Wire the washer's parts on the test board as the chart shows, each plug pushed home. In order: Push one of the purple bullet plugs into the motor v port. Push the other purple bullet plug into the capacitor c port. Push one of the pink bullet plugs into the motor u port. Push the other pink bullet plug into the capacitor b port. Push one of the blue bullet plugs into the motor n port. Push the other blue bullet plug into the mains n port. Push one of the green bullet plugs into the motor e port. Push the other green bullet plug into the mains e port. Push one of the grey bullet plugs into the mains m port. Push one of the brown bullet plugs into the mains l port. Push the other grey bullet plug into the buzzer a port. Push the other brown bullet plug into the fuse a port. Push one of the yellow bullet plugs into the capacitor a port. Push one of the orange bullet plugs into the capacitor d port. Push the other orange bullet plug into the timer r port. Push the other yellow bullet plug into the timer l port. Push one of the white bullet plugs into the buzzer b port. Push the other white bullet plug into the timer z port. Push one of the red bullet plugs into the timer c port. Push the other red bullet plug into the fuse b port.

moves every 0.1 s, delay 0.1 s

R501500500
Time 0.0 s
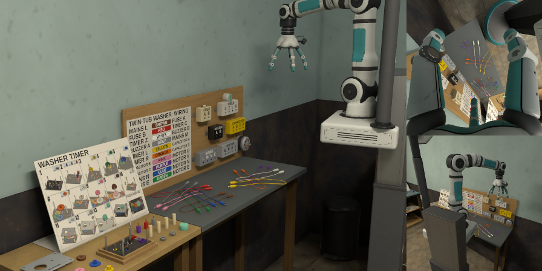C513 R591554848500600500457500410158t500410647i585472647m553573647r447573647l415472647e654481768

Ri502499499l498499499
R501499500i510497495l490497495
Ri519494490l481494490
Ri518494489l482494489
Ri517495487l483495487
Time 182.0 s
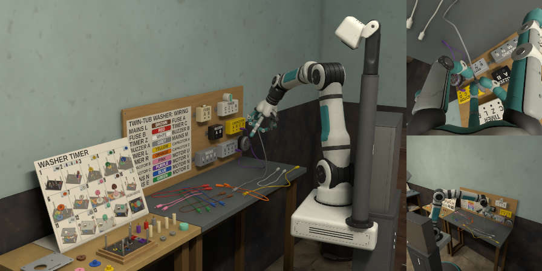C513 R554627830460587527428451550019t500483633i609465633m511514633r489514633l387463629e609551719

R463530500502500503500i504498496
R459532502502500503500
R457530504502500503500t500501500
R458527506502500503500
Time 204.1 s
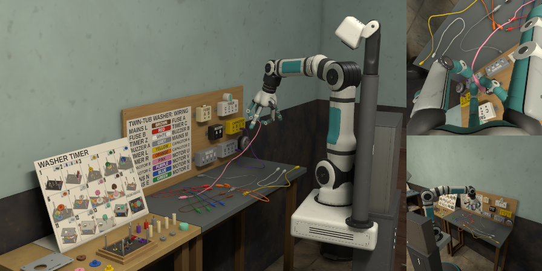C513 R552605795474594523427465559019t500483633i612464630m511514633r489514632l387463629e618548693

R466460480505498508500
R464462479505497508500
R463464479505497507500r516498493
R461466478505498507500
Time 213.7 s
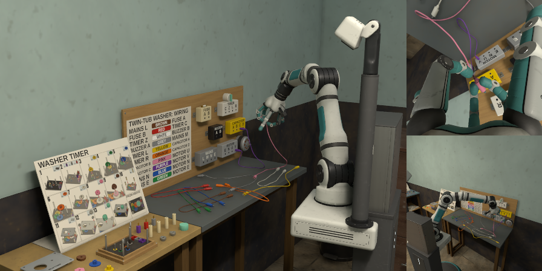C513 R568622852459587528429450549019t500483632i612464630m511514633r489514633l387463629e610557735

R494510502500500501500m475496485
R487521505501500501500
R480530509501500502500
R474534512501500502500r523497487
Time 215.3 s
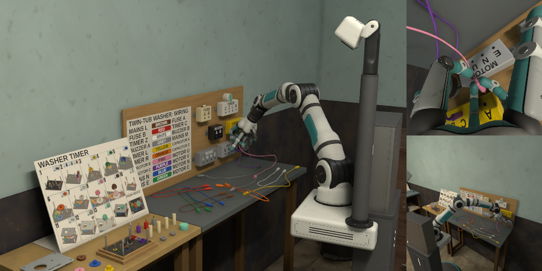C513 R536650870454583531432445547019t500483633i612464630m510514633r489514633l387463629e596574756

R501494498501500501500
R503493498
R504491498501500501500m475497484
R503489498502500502500
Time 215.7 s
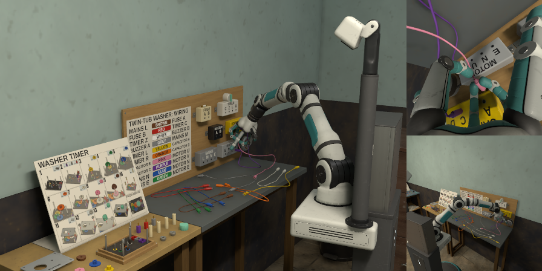C513 R536648870453583532432444547018t500483632i612464630m510514633r489514633l387463629e597573756

R503488499t500499500
R503488499501500502500r524498486
R504490497m475498484
R507493494t500498502
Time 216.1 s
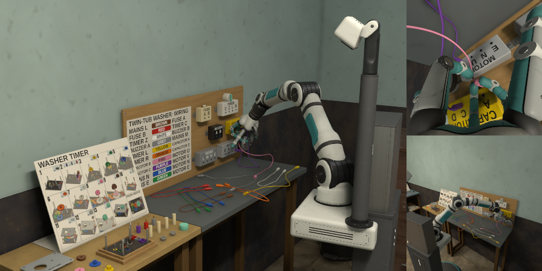C513 R537646870452582532433442547018t500484631i612464630m510513633r489514633l387463629e598572755

R512501491503500498500
R515511489505500494500r524497485
R512525492506501490500
R507533495506501488500t500501500
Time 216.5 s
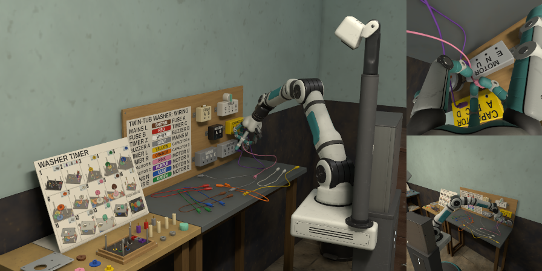C513 R542648867457582537430444544019t500482633i612464630m510513632r489515633l387463629e599569751

R502536498505501488500
R500534500504501490500
R496527502501501493500t500501499m475499484
R494520503499501495500
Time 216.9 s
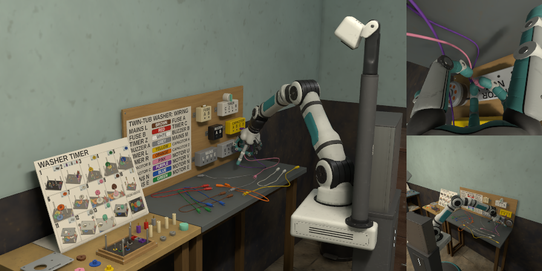C513 R543665867472586543422454541019t500482633i612464630m510513632r489515633l387463629e595572753

R496510502t500502499r525496485
Rm475499485
hold
hold
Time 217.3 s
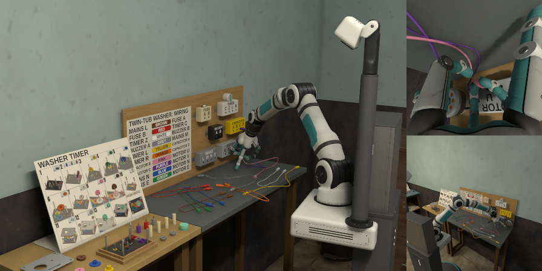C513 R542668868474587542421456542019t500483633i612464630m510513632r489515632l387463629e593573754

R500499499
hold
R496498501500501500500
R492497504500502500500
R492498505m475500486
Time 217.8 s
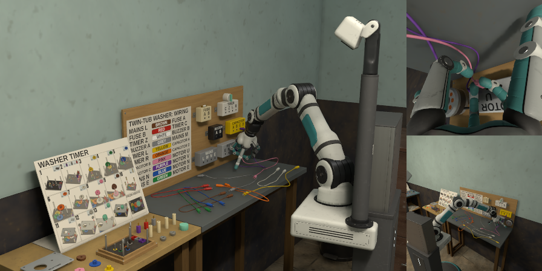C513 R540667869474587542421456543019t500483633i612464630m510513632r489515632l387463629e593574755

R494498504501500501500
R495497502502499504500
R494496501503498507500r525496485
R494496502504497510500
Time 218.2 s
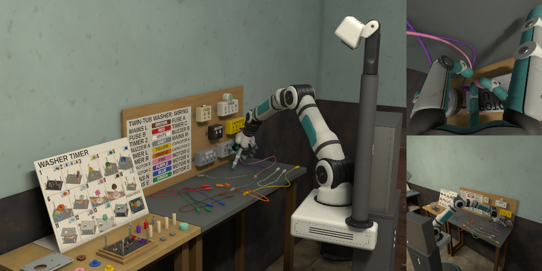C513 R538667870470585544423451542018t500483633i612464630m510513631r489513632l387463629e592575756

R494496502505497511500t500501499
R496496502504499507500m474502487
Rm474503488r525499487
hold
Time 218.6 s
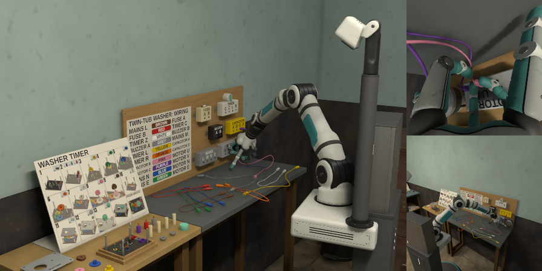C513 R537667871461580546428442538015t500484632i612464630m511511630r490511631l387463629e594574756

Rm473505489r525500488
R497495500r525501488
R496495500501499502500t500500501m473506490
R495496502503498506500r525502489
R494496503504498510500m473506490r526503489
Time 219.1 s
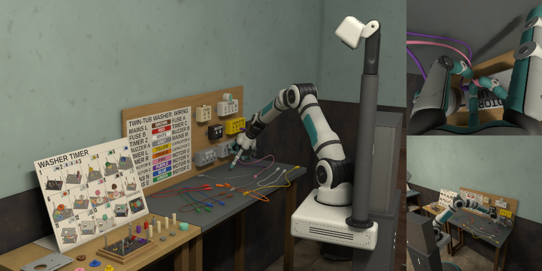C513 R536667871459578546429440537015t500484632i612464630m511511631r490510631l387463629e595574756

R493496504505498511500m474507491
R492496504505498509500t500499501r526506490
R493496505503499505500m474509493
R493496505m475510494r525509492
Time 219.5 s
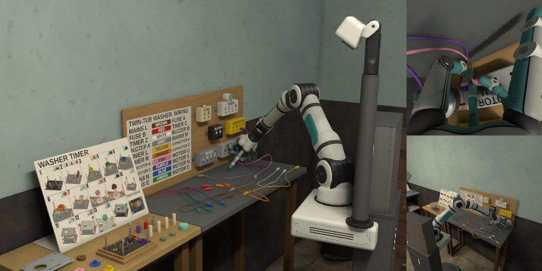C513 R535667872448570549436430532013t500484632i612464630m511508630r490508630l387463629e596574756

R492496504m475511495r524510493
R492497504m476512496r524512494
Rm476513497r523513495
R493498504m477514498r523514496
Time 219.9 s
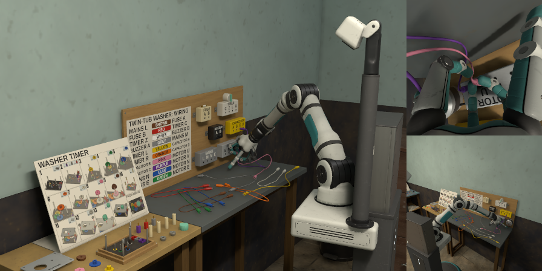C513 R535667872447569549437429532012t500482633i612464630m511507629r490507629l387463629e596575757

Rm477515499r522515497
Rm477516499r522516497
Rm478517499r522517498
Rt500501500m478517500r521518499
R493497504m478518501r521518500
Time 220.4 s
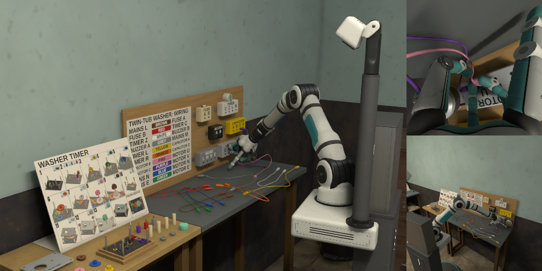C513 R535667872447569549437429532014t500482633i612464630m512508629r490508629l387463629e596575757

R494497503501499502500m478518501r521519500
R496496502503499503500m478519501r520520500
R496496502504499505500m478518500r520520500
R494495503505499507500t500501500m478517499r520520500
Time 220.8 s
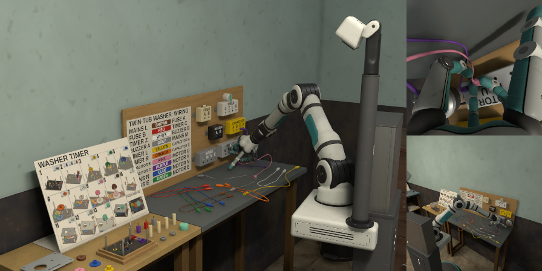C513 R535667872444566550439426529017t500483633i612464630m511513632r490511631l387463629e597574757

R493495504505499507500
R493495504506499507500
R492494505m478511495r521514497
R491493505t500499500
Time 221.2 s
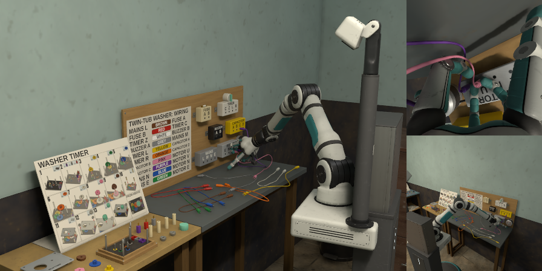C513 R534667872437557554447419523021t500484633i612464630m511517635r489516634l387463629e598575758

R491494506m478511495r522513497
R491496505m477511495r522514497
R491498505r521514497
R491499505r521514497
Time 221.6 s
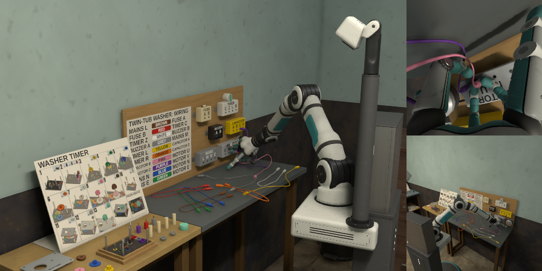C513 R534667873437556554447418523019t500483633i612464630m512514633r490514633l387463629e598575758

R491498505m476512496
R491497505500500500500
hold
Rm475511495
